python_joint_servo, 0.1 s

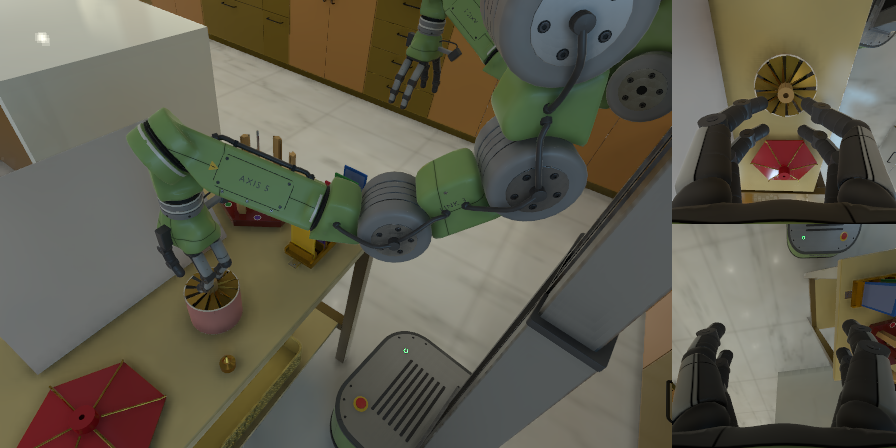R joints 10 -36 96 54 116 152 16, 433 -259 1064, 0 0 -100, 0 100 0, 126, tips 18 -74 147, 18 74 147, -18 74 147, -18 -74 147. L joints 36 -15 53 71 53 -139 26, 396 425 946, 0 0 -100, -99 -16 0, 36, tips 18 26 147, 18 -26 147, -18 -26 147, -18 25 146. Torso joints 825. Base. Camera -18 605 1480, 43 -58 -69, -74 -67 10
right.servo_j([0.173, -0.632, 1.681, 0.946, 2.032, 2.654, 0.288])
right.gripper.move(0.126)
right.move_thumb(0.018, -0.074, 0.147)
right.move_index(0.018, 0.074, 0.147)
right.move_middle(-0.018, 0.074, 0.147)
right.move_ring(-0.018, -0.074, 0.147)
left.servo_j([0.626, -0.267, 0.918, 1.238, 0.921, -2.417, 0.461])
left.gripper.move(0.036)
left.move_thumb(0.018, 0.026, 0.147)
left.move_index(0.018, -0.026, 0.147)
left.move_middle(-0.018, -0.026, 0.147)
left.move_ring(-0.018, 0.025, 0.146)
torso.move(0.825)
base.move(0.000, 0.000, 0.000)

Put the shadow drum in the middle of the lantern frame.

left.servo_j([0.627, -0.252, 0.860, 1.244, 0.874, -2.351, 0.413])
left.gripper.move(0.034)
left.move_thumb(0.018, 0.024, 0.147)
left.move_index(0.018, -0.024, 0.147)
left.move_middle(-0.018, -0.024, 0.147)
